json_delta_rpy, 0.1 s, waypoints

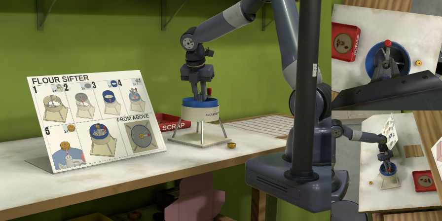R 512 99 167, 22 -30 -93, -80 -60 0, 20. Base. Camera -968 1071 408, 86 -48 -16, -49 -87 1

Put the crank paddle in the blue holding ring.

{"arm": {"position": {"x": 0.0, "y": 0.0, "z": -2.0}, "rotation": {"roll": -0.1, "pitch": -0.1, "yaw": 0.0}, "grip": 0.34}}
